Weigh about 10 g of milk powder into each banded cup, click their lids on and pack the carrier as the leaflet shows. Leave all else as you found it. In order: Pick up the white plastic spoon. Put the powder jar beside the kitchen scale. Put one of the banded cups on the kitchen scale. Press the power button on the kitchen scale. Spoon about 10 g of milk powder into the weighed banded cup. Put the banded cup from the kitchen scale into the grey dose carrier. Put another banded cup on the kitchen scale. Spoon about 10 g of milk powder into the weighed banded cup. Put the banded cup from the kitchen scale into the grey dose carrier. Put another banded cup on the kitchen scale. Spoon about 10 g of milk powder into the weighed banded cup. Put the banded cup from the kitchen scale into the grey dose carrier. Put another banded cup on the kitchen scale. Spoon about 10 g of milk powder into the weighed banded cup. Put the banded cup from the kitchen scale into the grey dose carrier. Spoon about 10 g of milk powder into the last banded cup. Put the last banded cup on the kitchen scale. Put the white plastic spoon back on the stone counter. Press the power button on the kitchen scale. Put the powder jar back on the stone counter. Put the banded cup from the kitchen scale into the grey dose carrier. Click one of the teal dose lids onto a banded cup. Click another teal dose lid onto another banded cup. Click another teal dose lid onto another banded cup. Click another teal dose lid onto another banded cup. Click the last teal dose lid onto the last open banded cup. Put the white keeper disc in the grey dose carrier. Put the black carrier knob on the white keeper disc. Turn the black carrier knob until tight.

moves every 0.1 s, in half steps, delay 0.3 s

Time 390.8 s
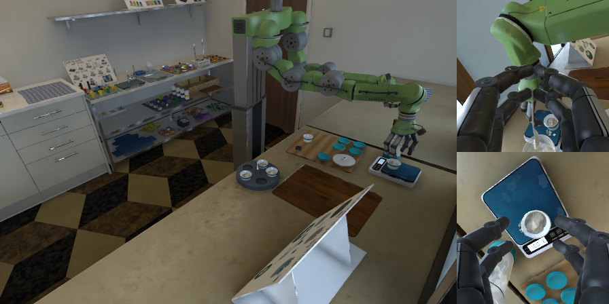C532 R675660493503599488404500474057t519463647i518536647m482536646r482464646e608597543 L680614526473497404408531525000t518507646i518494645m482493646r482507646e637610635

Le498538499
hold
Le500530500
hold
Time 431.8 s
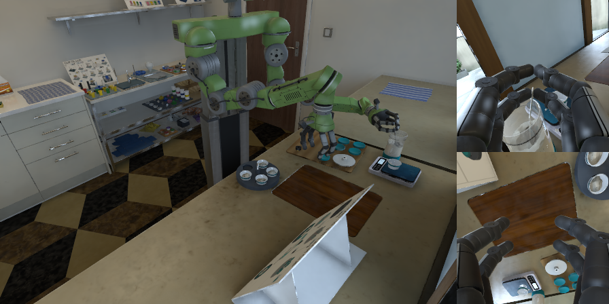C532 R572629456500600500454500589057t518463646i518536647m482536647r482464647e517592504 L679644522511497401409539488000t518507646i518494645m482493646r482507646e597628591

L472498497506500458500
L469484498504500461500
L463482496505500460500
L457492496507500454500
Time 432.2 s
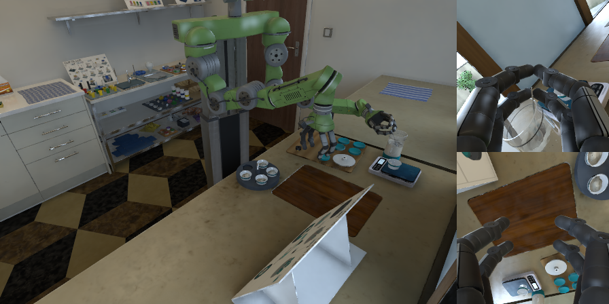C532 R572629456500600500454500589057t518463646i518536647m482536647r482464647e517592504 L674645521511498401426567491000t518507646i518494645m482493646r482507646e592632591

L457494496506500449500
L460486495507502448500
L460476487504506457500
L461472472503512472500
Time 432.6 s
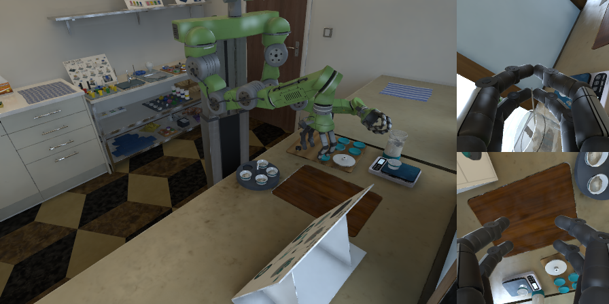C532 R572629456500600500454500589057t518463646i518536647m482536647r482464647e517592504 L666643521511499401453588494000t518507646i518494645m482493646r482507646e583635592

L461482458503518486500
Re499488502 L462506449501526496500e509500491
L461532451499530504500e536500480
L461550460500530506500
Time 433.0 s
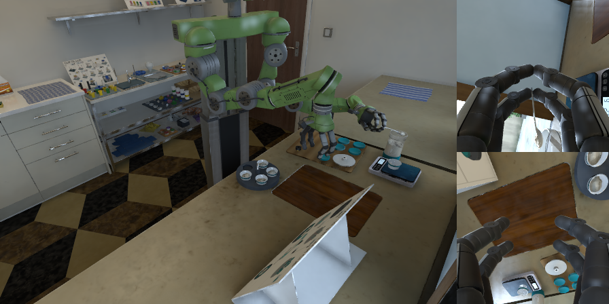C532 R572629456500600500454500589057t518463646i518536647m482536647r482464647e517592504 L657639513500500400475597500000t518507646i518494645m482493646r482507646e580636590

L458560467500528506500
L457560471500528506500
L472534476504522518500
L497492484509512537500
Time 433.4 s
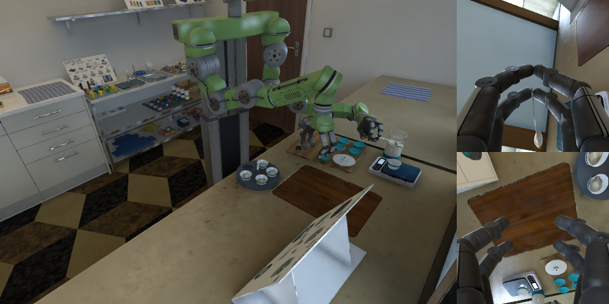C532 R572629456500600500454500589057t518463646i518536647m482536647r482464647e516591504 L649649505481499402472596505000t518507646i518494645m482493646r482507646e587636586

L516462491513504549500
L523450493516500554500
L530450493516500554500
L537454491514500553500
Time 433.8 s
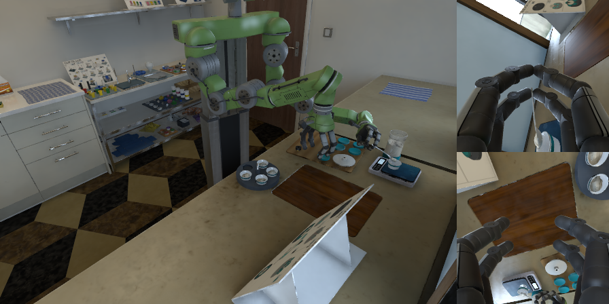C532 R572629456500600500454500589057t518463646i518536647m482536647r482464647e516591504 L648649501471498404446583515000t518507646i518494645m482493646r482507646e593634583

L544456489513500555500
L548462489515500556500
L544470489513500549500
L535480491511498537500e537476489
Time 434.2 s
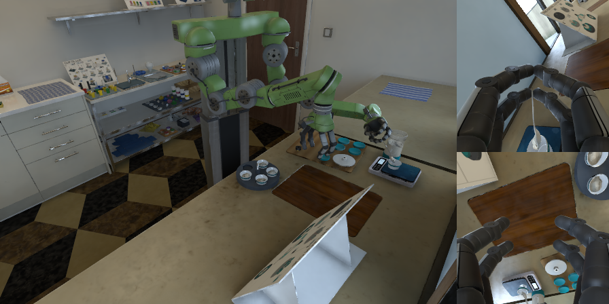C532 R572629456500600500454500589057t518463646i518536647m482536647r482464647e516591504 L656640499472497404420556522000t518507646i518494645m482493646r482507646e601626581

L523482499507494523500e516492497
L511476510503490509500e491504508
L509460524500482500500
R495498503 L512444540499472497500
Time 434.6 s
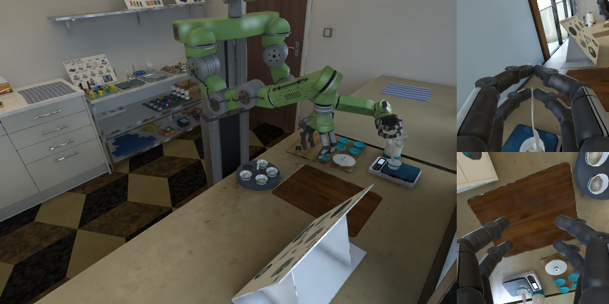C532 R572629456500600500454500589057t518463646i518536647m482536647r482464647e516591504 L664636497473497404407529525000t518507646i518494645m482493646r482507646e608621579

L519428551499464497500
L523424556499462497500
L531434559498462499500
L540452564499462504500
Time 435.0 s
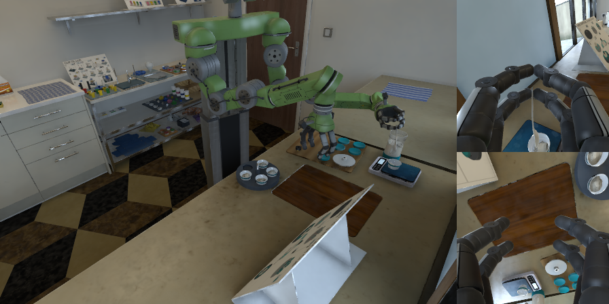C532 R572629456500600500454500589057t518463646i518536647m482536647r482464647e516591504 L669625505492497400404529506000t518507646i518494645m482493646r482507646e598622585

L539472559497468508500
L529488546498478506500
L516496527499488504500
hold
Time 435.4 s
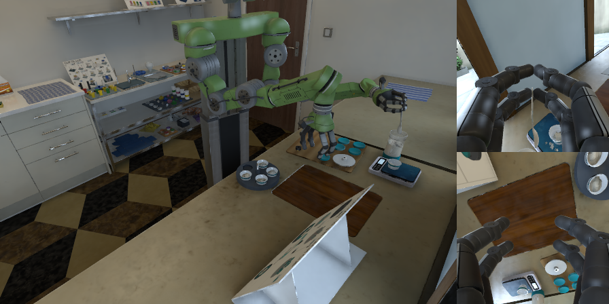C532 R572629456500600500454500589057t518463646i518536647m482536647r482464647e516591504 L678614518519497402406526481000t518507646i518494645m482493646r482507646e589621590

L497498501
hold
L496498501
hold
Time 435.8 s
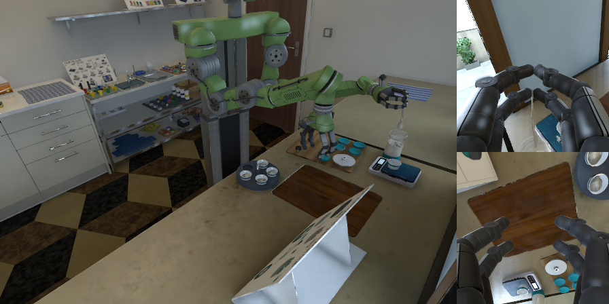C532 R572629456500600500454500589057t518463646i518536647m482536647r482464647e516591504 L681614521525497403406524475000t518507646i518494645m482493646r482507646e588621591

L497500503
L496514505499500502500
Re503502499 L495530509e499500502
L495552509499500502500
L496568505499500502500
L497576503499500502500
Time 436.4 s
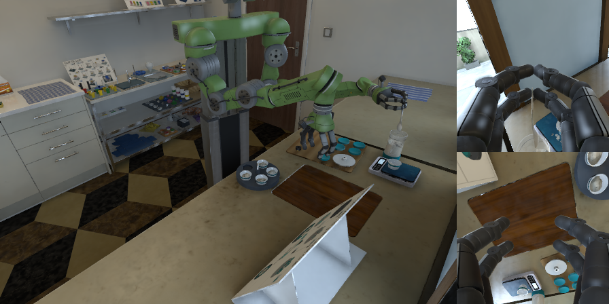C532 R572629456500600500454500589057t518463646i518536647m482536647r482464647e516591504 L680617522525497403406524475000t518507646i518494645m482493646r482507646e588622591

L497576503
L495572503501500498500
L493564502503500492500
L489540501505500478500
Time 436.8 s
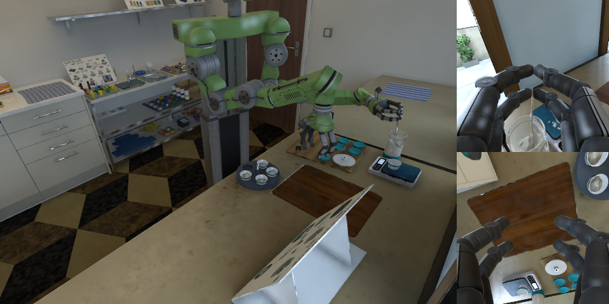C532 R572629456500600500454500589057t518463646i518536647m482536647r482464647e516591504 L680634523525497403406522475000t518507646i518494645m482493646r482507646e588626591

L487518500509500465500
L484510497511500460500
L478508495512498458500
L473500493511498460500
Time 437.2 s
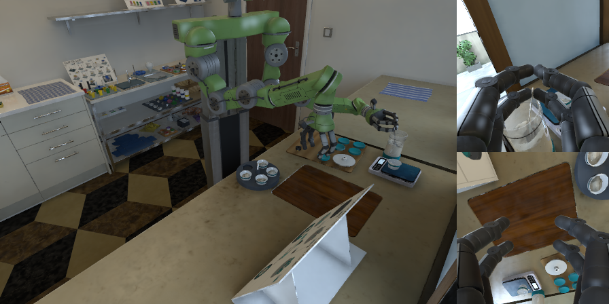C532 R572629456500600500454500589057t518463646i518536647m482536647r482464647e516591504 L679643523524497403410537477000t518507646i518494645m482493646r482507646e588630591

L470488490511500461500
L468482489511502461500
L465480491511502461500
L460492489511500455500
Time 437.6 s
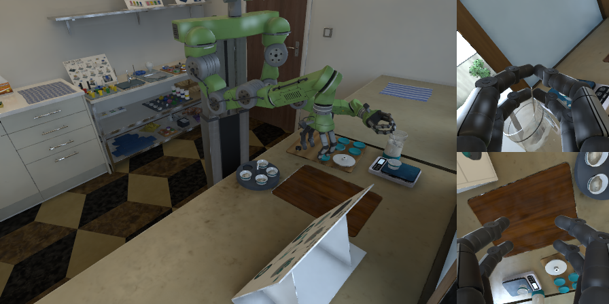C532 R572629456500600500454500589057t518463646i518536647m482536647r482464647e516591504 L674644521524498403426564480000t518507646i518494645m482493646r482507646e583632591

L458504486513500449500
L461494485513500448500
L465480484512502451500
L460474474509514467500
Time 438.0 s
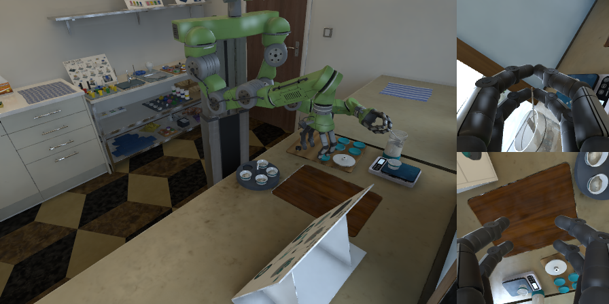C532 R572629456500600500454500589057t518463646i518536647m482536647r482464647e516591504 L666643518523499403452587487000t518507646i518494645m482493646r482507646e576635592

L453476463504524482500
L451500463502532494500
L451526465501538503500
L458548469500540506500
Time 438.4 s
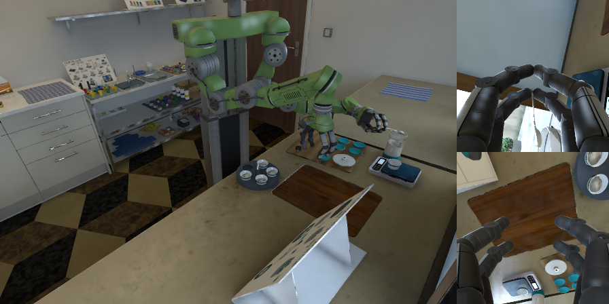C532 R572629456500600500454500589057t518463646i518536647m482536647r482464647e516591504 L658638513515499401475597496000t518507646i518494645m482493646r482507646e573635591

L465558472500538506500
L471560473499536508500
L478548476502534513500
L495510484507522530500
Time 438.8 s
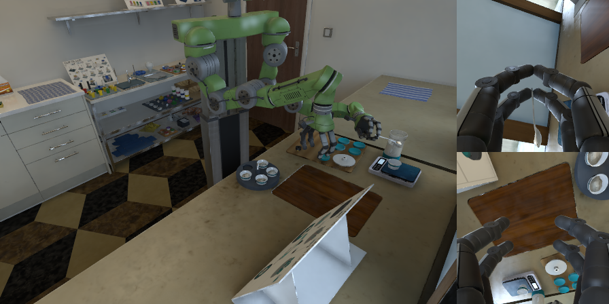C532 R572629456500600500454500589057t518463646i518536647m482536647r482464647e516591504 L647650505484499401472596504000t518507646i518494645m482493646r482507646e582636587

L511470491513508544500
L521452494515500551500
L527450494514500553500
L534452492516500554500
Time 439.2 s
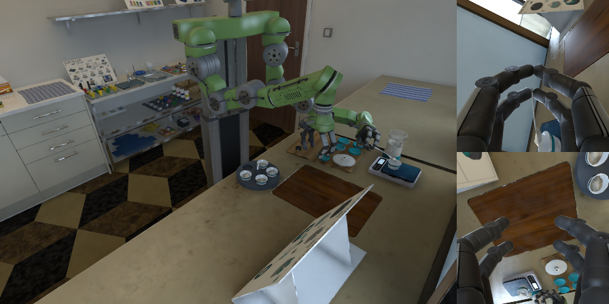C532 R572629456500600500454500589057t518463646i518536647m482536647r482464647e516591504 L647651501471498404454588512000t518507646i518494645m482493646r482507646e593633583

L542454489516500554500
L546460488514500553500
L546468488514498553500e547470486
L539476490511498542500e537478489
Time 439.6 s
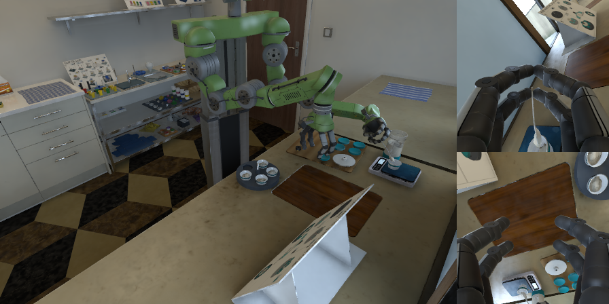C532 R572629456500600500454500589057t518463646i518536647m482536647r482464647e516591504 L655641499472498404423560521000t518507646i518494645m482493646r482507646e600626581

L527480494509498530500e530482491
L517478506505494516500e510490501
L511472518501490504500
L513452536500482500500
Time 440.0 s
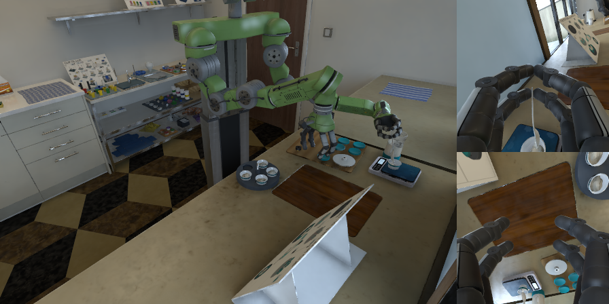C532 R572629456500600500454500589057t518463646i518536647m482536647r482464647e516591504 L664636497473497404408530525000t518507646i518494645m482493646r482507646e608621579

L520434549500476500500
L523424556498472499500
L527426558498472499500
L535444565499472502500
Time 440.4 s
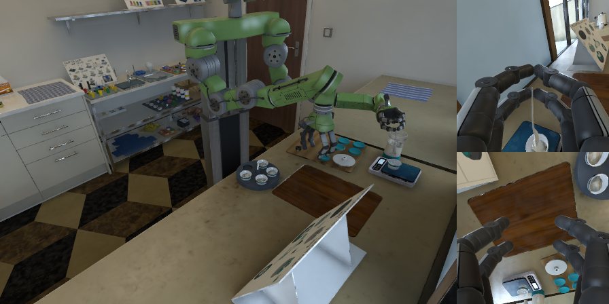C532 R572629456500600500454500589057t518463646i518536647m482536647r482464647e516591504 L669626504485497401405528514000t518507646i518494645m482493646r482507646e603620584

L540464568499474504500
L532482557499480504500
L519492538499486504500e494494511
Re503502499 L509498518e498492506
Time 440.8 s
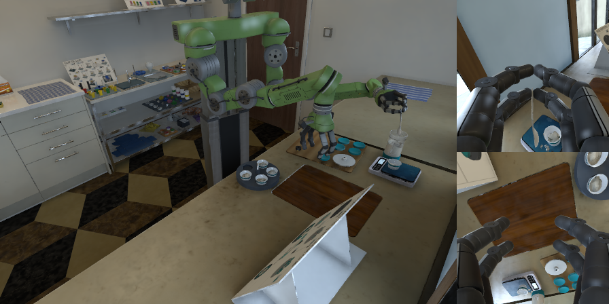C532 R572629456500600500454500589057t518463646i518536647m482536647r482464647e516591504 L677615517506497400404526494000t518507646i518494645m482493646r482507646e597619590

hold
hold
L496498501
hold
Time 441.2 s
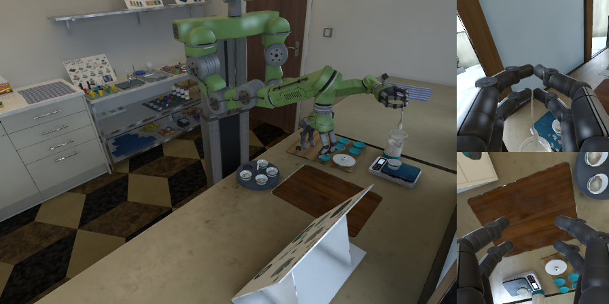C532 R572629456500600500454500589057t518463646i518536647m482536647r482464647e516591504 L681614522512497401404525488000t518507646i518494645m482493646r482507646e596618591

hold
L492512499
L488528498501500503500
L490542499500500506500
L496550501500500506500
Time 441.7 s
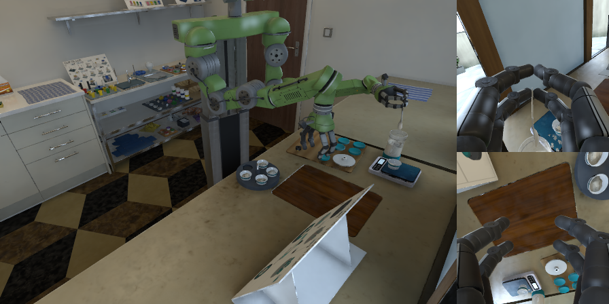C532 R572629456500600500454500589057t518463646i518536647m482536647r482464647e516591504 L680615522512497401404525488000t518507646i518494645m482493646r482507646e595618591

L499554502500500506500
L501554503498500506500
L501554503499500504500
L501554503501500504500
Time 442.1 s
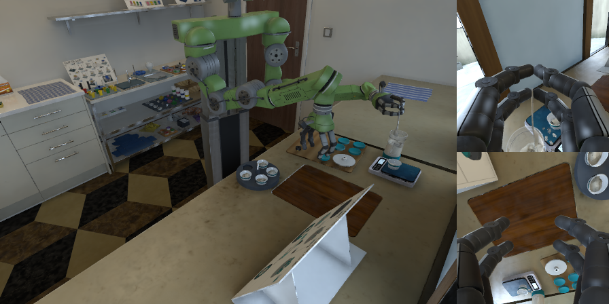C532 R572629456500600500454500589057t518463646i518536647m482536647r482464647e516591504 L680626522512498401403520488000t518507646i518494645m482493646r482507646e595621591

L503552505500500506500
L505546510500500506500
L516528520
L531508527e535498508
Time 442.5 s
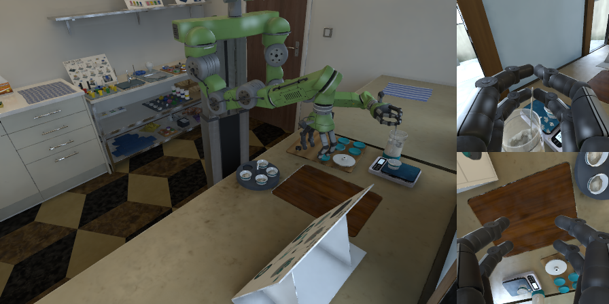C532 R572629456500600500454500589057t518463646i518536647m482536647r482464647e516591504 L681638523512497401402516488000t518507646i518494645m482493646r482507646e598624591

L543500516
L544498494
L524494472
L494498460
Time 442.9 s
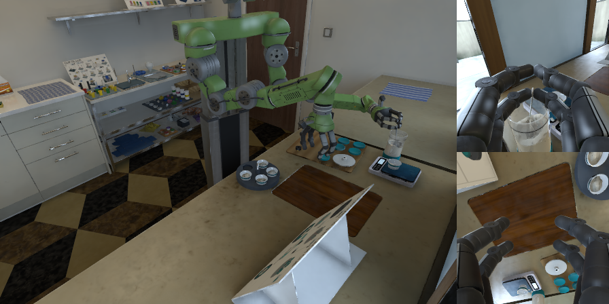C532 R572629456500600500454500589057t518463646i518536647m482536647r482464647e516592504 L687642527512497401402514488000t518507646i518494645m482493646r482507646e605624593

L466498468e466518487
L448496485501498498500e449528496
L445498507500498487500
L453500520502500475500
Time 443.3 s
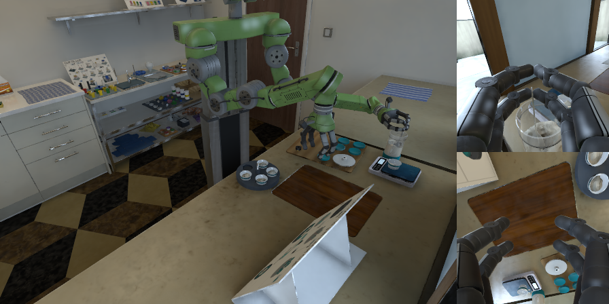C532 R572629456500600500454500589057t518463646i518536647m482536647r482464647e516591504 L688642520512498401402514488000t518507646i518494645m482493646r482507646e606623590

L471506518504502468500
L487508506504502463500
L487510500505502460500
L482510498506500456500
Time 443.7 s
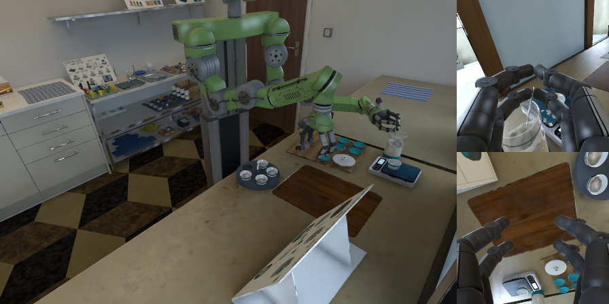C532 R572629456500600500454500589057t518463646i518536647m482536647r482464647e516591504 L679643522512498401406533488000t518507646i518494645m482493646r482507646e596629591

L475506498504500455500
L469500498506502458500
L467488497505502460500
L465482497504500461500
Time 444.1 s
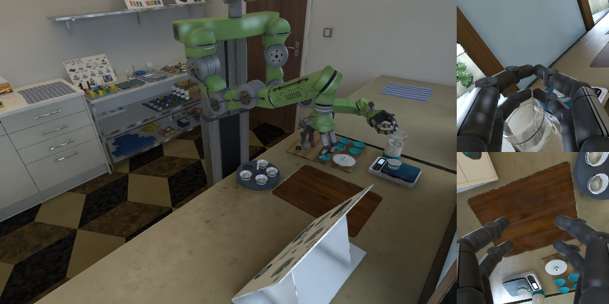C532 R572629456500600500454500589057t518463646i518536647m482536647r482464647e516591504 L676645522511498401420559490000t518507646i518494645m482493646r482507646e593632591

L461490496506500458500
L458496494506500449500
L458490494507502448500
L460478493505504453500
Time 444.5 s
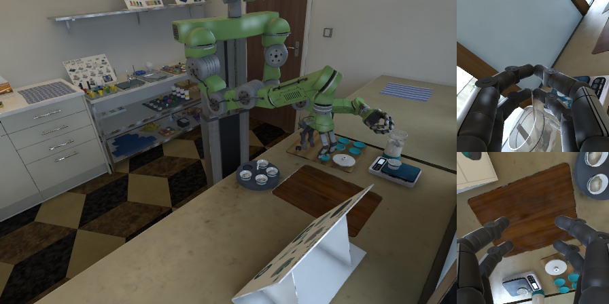C532 R572629456500600500454500589057t518463646i518536647m482536647r482464647e516591504 L669643521511499401442581493000t518507646i518494645m482493646r482507646e586635592

L463472479503508465500
L462476462503516480500
L463496452500524494500
L462522449499528502500
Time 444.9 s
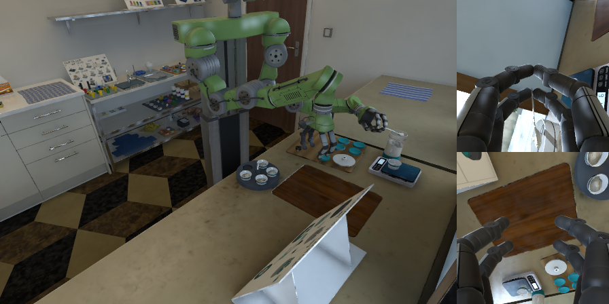C532 R572629456500600500454500589057t518463646i518536647m482536647r482464647e517591504 L661640518508500400472596498000t518507646i518494645m482493646r482507646e579637591

L460546457501528504500
L457556465500530506500
L457560471502528507500
L463550473503526511500
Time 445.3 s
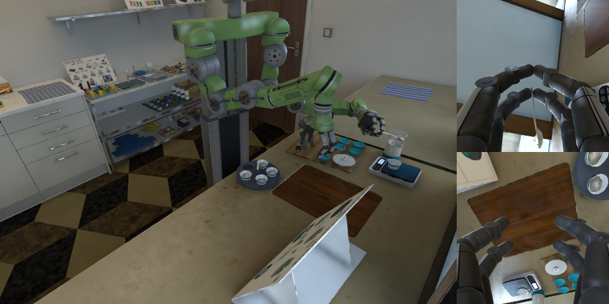C532 R572629456500600500454500589057t518463646i518536647m482536647r482464647e517591504 L652644508489500401474596503000t518507646i518494645m482493646r482507646e584637588

L485512480506516527500
L508472488511506544500
L522454492515502551500
L528450492516500554500
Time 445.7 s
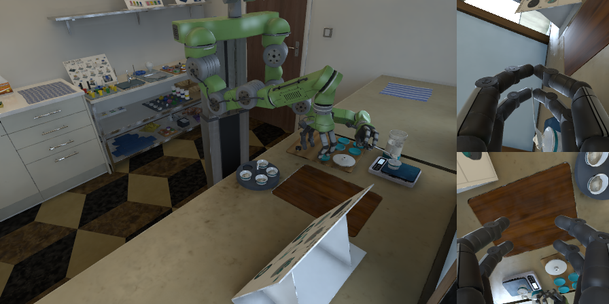C532 R572629456500600500454500589057t518463646i518536647m482536647r482464647e516591504 L646654502472499404463592510000t518507646i518494645m482493646r482507646e591637584

L534450492515500556500
L541454491515500556500
L546460488514498553500
L546466488515498551500
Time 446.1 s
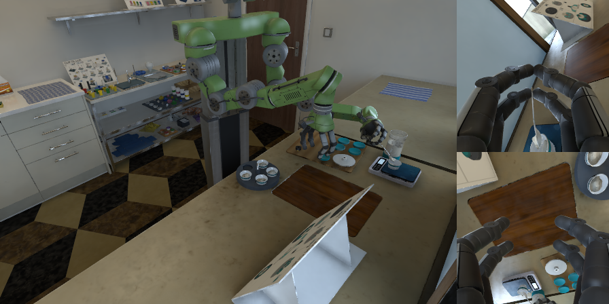C532 R572629456500600500454500589057t518463646i518536647m482536647r482464647e516591504 L653643500471498404427565521000t518507646i518494645m482493646r482507646e597630582

L539476490513498544500
L530482493508498532500
L517480506503494516500
L509470518501486503500
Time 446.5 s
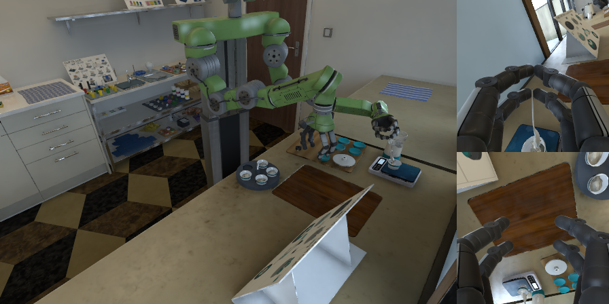C532 R572629456500600500454500589057t518463646i518536647m482536647r482464647e516591504 L662637497472498404410535525000t518507646i518494645m482493646r482507646e607622579

L510452533501476498500e454516525
L515434545499468497500
L520426553499462497500
L525426557499460497500
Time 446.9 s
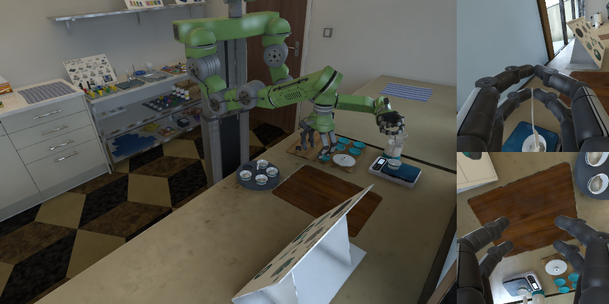C532 R572629456500600500454500589057t518463646i518536647m482536647r482464647e516591504 L667631500482498402406528516000t518507646i518494645m482493646r482507646e603622582

L534442562497462501500
L542462565497466508500
L535482552497474508500
L524494535499484504500
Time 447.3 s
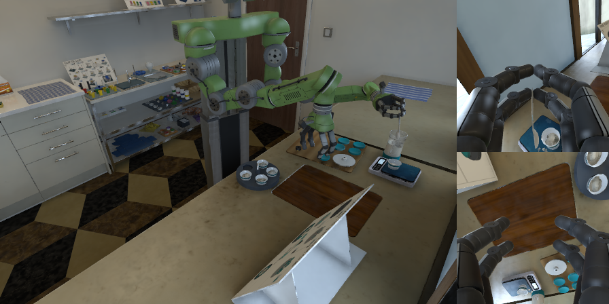C532 R572629456500600500454500589057t518463646i518536647m482536647r482464647e516591504 L674616513511498401405529489000t518507646i518494645m482493646r482507646e591622589

L509498518499492502500
hold
L496498501
hold
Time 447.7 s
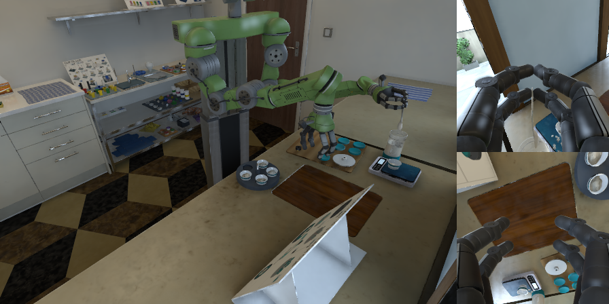C532 R572629456500600500454500589057t518463646i518536647m482536647r482464647e517591504 L680614521525498403406525476000t518507646i518494645m482493646r482507646e588622591

hold
hold
L498512506499500502500
L497530508497500503500
L496552507
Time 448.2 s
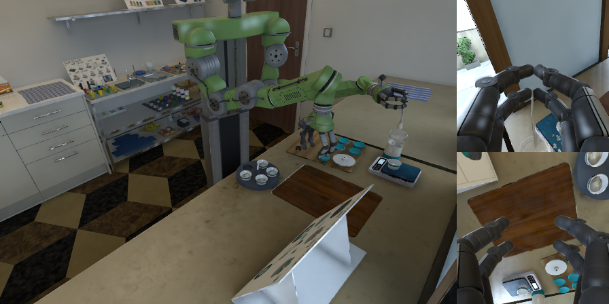C532 R572629456500600500454500589057t518463646i518536647m482536647r482464647e516591504 L680614521525498403406525476000t518507646i518494645m482493646r482507646e588622591

L496570505499498502500
L497576503
L495578503499500502500
L495570503501500498500
